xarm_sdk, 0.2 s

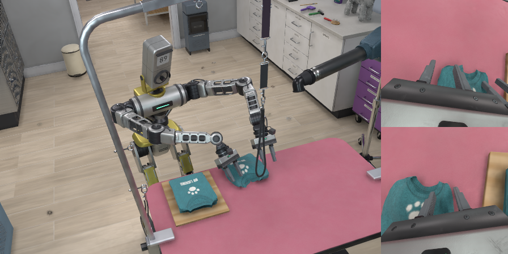R 622 143 947, 61 15 -78, 23 -97 0, 44. L 652 309 995, 62 -6 -78, -10 -100 0, 44. Base. Camera 1774 -573 2189, -75 33 -57, 45 89 -8
right.set_servo_cartesian([622.3, 142.6, 947.3, -179.8, -39.1, 13.2])
right.set_gripper_position(338)
left.set_servo_cartesian([652.5, 308.9, 994.6, 179.8, -38.3, -5.6])
left.set_gripper_position(338)
base.move(0.0, 0.0, 0.0)

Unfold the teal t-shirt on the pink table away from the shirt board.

right.set_servo_cartesian([622.8, 140.5, 928.3, -179.8, -39.1, 13.3])
left.set_servo_cartesian([652.4, 308.9, 994.5, 179.8, -38.3, -5.6])
